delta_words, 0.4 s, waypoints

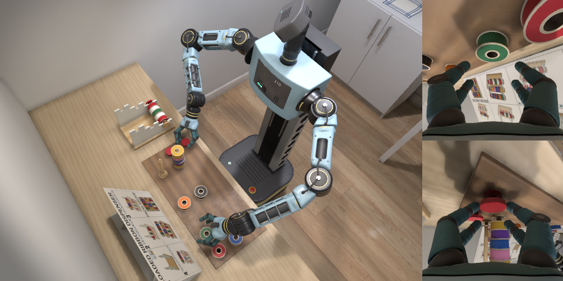R -79 1288 763, -24 76 -60, 93 0 -37, 42, tips 19 -28 131, 19 30 131, -19 29 131, -19 -29 131. L 22 1264 326, -64 77 7, -11 0 -99, 73, tips 19 45 131, 19 -45 132, -19 -43 131, -19 44 131. Base. Camera 1333, 3 86 52, 100 -4 0

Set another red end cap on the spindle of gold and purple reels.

R right 0 close 19t500515496i500477493m500479494r500521494 L right 0 close 1t500500500i500500500m500500500r500500500 B500500500
